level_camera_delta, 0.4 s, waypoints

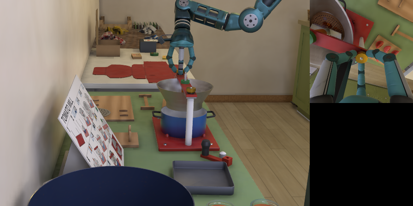R 109 379 1675, 0 100 0, 5 0 100, 29, tips 0 -23 152, 20 12 152, -19 11 152. Base. Camera 1356, 1 30 96, 100 -2 0

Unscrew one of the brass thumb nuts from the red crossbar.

R500500501500582500512t500493500i505503500m494503500 B500500500
